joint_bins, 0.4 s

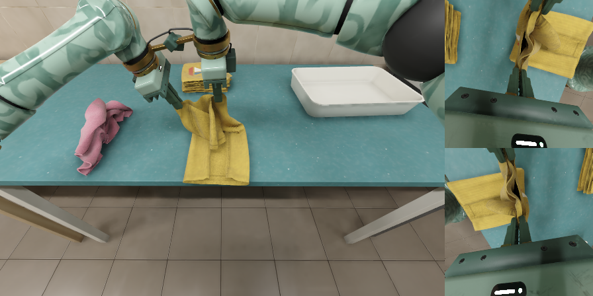R joints 127 1 -101 65 -113 105 118, 624 11 168, 21 -6 -98, 98 4 21, 4. L joints 99 34 -66 90 117 -104 -4, 631 122 141, 22 -34 -91, -98 -5 -22, 4. Torso joints 169. Base. Head 0 49. Camera 226 0 417, 66 0 -75, 0 -100 0

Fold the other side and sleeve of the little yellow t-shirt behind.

125 121 127 106 128 124 114 0 126 122 131 112 120 132 115 0 128 128 128 128 128 128
